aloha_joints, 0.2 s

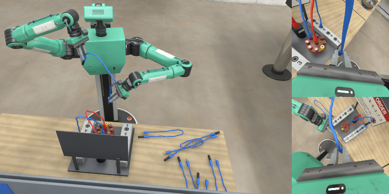R joints 132 34 -84 97 125 -98 22, 473 -100 547, 16 19 -97, 76 -65 0, 15. L joints 85 47 -82 121 102 -48 -1, 496 26 242, 6 -75 -66, -95 -25 20, 15. Torso joints 657. Base. Camera 1588 13 1219, -73 16 -66, 18 98 4
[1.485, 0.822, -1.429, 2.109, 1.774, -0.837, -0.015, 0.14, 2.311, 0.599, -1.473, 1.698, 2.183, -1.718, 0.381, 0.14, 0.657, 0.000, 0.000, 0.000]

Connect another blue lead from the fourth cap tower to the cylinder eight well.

[1.500, 0.819, -1.455, 2.081, 1.684, -0.818, 0.076, 0.00, 2.287, 0.668, -1.480, 1.798, 2.151, -1.667, 0.418, 0.00, 0.660, 0.000, 0.000, 0.000]
